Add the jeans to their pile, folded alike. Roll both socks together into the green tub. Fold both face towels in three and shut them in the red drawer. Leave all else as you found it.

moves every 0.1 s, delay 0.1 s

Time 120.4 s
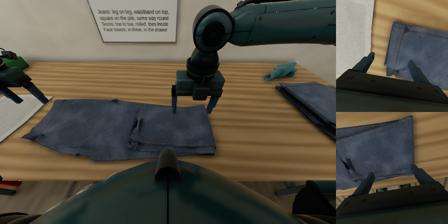C548 R522570314500600500600500500100e596510299 L368578334501600500600499500088e370546263 E500548

R552500500 L499518500500500498500
R552501499e539513465 L499517500500500498493
R553501499e536513462 L499517500500500498500
R550500500 L499516500
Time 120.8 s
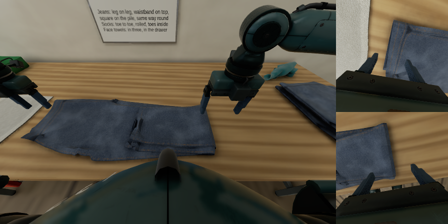C548 R544570314499600500600501500100e615516286 L367585334504600499600496500072e370547262 E500548

R531500500 L499511500500500499500
R511500500
hold
hold
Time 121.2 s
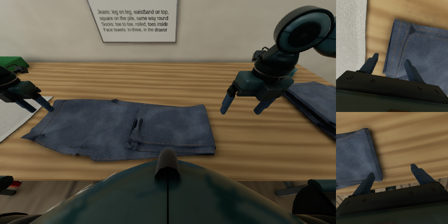C548 R558570314499600500600501500100e623520275 L367590334505600500600495500072e369548261 E500548

hold
hold
L506513500
L510524500
